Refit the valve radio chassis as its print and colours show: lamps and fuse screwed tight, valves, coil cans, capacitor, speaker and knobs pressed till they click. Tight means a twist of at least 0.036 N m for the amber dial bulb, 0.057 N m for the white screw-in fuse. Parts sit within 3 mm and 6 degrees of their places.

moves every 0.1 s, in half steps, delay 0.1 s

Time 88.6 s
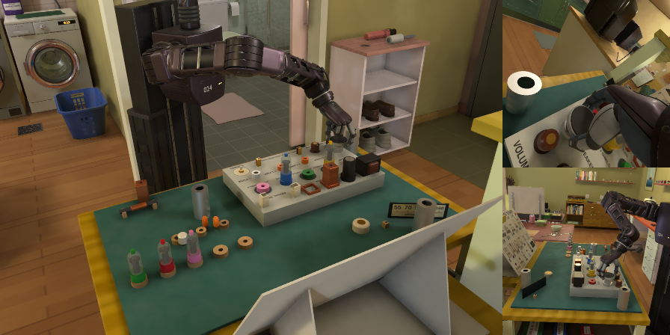C530 R559638529500600500579500439049t513507604i520569605m505569605r491536547l481535543e493567502

hold
hold
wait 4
R499502502t500507500i500496500m500497500
R497506503t499500500i500499500m500499500
Rt500498500i500502500m500502500
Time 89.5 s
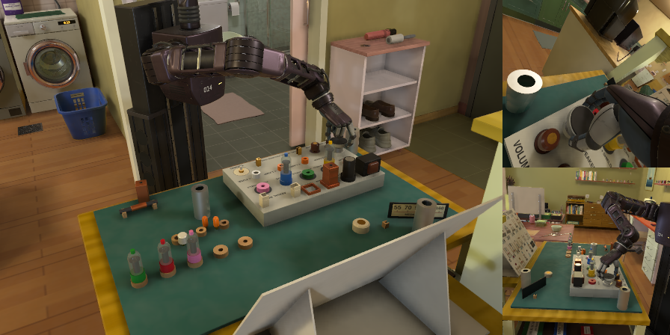C530 R559639529500600500579500439050t513506604i520569606m505570605r491536547l481535543e493568502

R497498503t500496500i500504500m500504500
R496482502i500504500m500504500
R496470502
R497476503t501500500i500503500m500502500r500499503l500499503
R497490503t500501500
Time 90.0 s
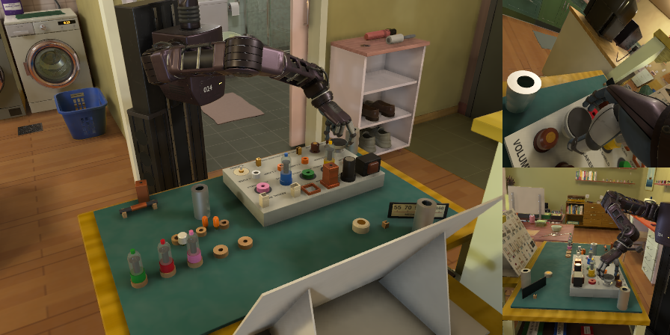C530 R559635529500600500579500439058t513502604i520573606m505574605r491536547l481535543e492566502

Rr500498506l501498505
Rr500499503l501500503
Rt500506500i500495500m500494500r500499505l501499504
Rt500512500i500489500m500488500
R500502503t500512500i500489500m500488500
